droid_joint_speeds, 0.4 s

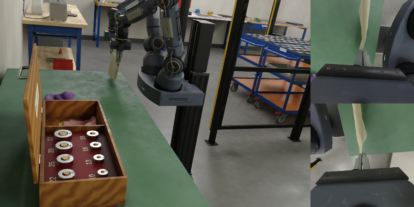R joints -7 3 4 124 -23 60 -67, 324 -210 153, 0 0 -100, 100 0 0, 2. L joints -28 21 13 115 -16 51 -38, 323 -5 154, 0 -17 -99, -100 0 -1, 2. Torso joints 515. Base. Camera 691 1737 616, -31 -88 -37, -95 29 12

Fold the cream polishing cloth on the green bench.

[0.00, 0.00, 0.00, 0.00, 0.00, 0.00, 0.00, 1.00, 0.00, 0.00, 0.00, 0.00, 0.00, 0.00, 0.00, 1.00, 0.000, 0.000, 0.000, 0.000]
